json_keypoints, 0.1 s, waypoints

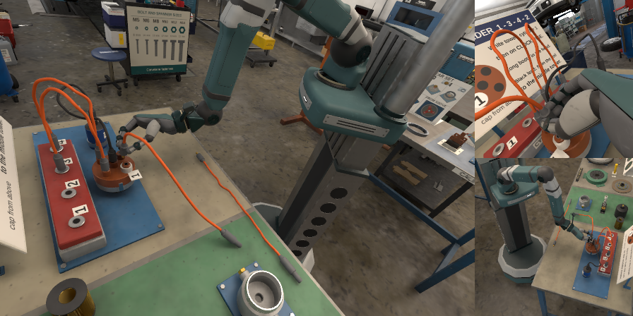R 600 334 979, 34 84 -41, 93 -37 1, 14, tips 14 33 124, 21 61 125, 4 62 125. Base. Camera 356 800 1403, -6 -77 -63, -97 -10 21
{"arm": {"points": [559.1, 232.7, 1028.5, 584.8, 340.3, 979.1, 616.0, 327.8, 979.6], "thumb": [14.0, 33.0, 123.6], "index": [20.6, 60.8, 124.9], "middle": [4.4, 62.3, 125.1]}, "base": [0.0, 0.0, 0.000]}

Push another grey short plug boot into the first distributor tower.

{"arm": {"points": [558.8, 235.1, 1026.9, 591.1, 341.1, 979.8, 609.6, 333.6, 979.8], "thumb": [17.0, 48.0, 118.6], "index": [20.1, 50.9, 121.8], "middle": [4.6, 56.9, 123.0]}, "base": [-0.1, 0.0, 0.000]}
